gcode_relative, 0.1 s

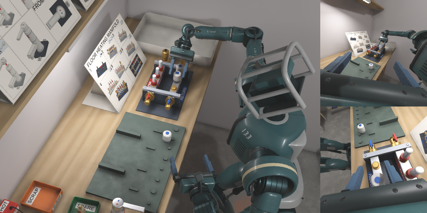R 363 -444 954, 19 69 -70, 97 -26 0, 54. L 321 160 1113, 23 -97 -7, -97 -22 -12, 110. Base. Camera 431 953 2241, 0 -68 -74, -100 -5 4

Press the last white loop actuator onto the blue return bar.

T1 G91 G1 X2.6 Y23.7 Z-0.3 A-0.3 B-0.1 C-1.5 S53.6
